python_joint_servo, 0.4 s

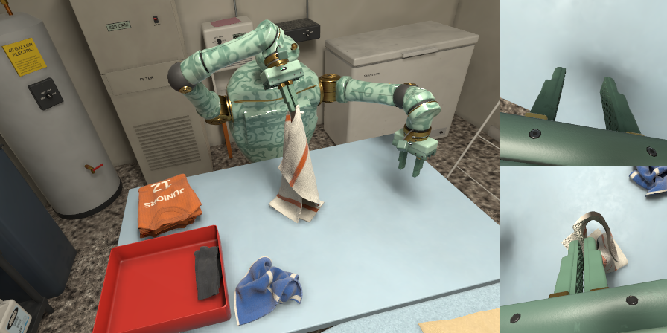R joints 157 20 -88 93 -107 106 28, 519 -24 1175, 56 16 -82, 27 -96 0, 4. L joints 113 42 -74 76 142 -141 18, 625 306 942, 1 2 -100, -94 -33 -1, 40. Torso joints 153. Base. Camera 1304 -243 1584, -80 7 -60, 18 98 -12
right.servo_j([2.733, 0.355, -1.541, 1.625, -1.873, 1.842, 0.485])
right.gripper.move(0.004)
left.servo_j([1.974, 0.736, -1.299, 1.324, 2.483, -2.455, 0.306])
left.gripper.move(0.040)
torso.move(0.153)
base.move(0.000, 0.000, 0.000)

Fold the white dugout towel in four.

right.servo_j([2.712, 0.332, -1.540, 1.593, -1.894, 1.834, 0.598])
right.gripper.move(0.000)
left.servo_j([1.916, 0.832, -1.197, 1.518, 2.391, -2.284, 0.362])
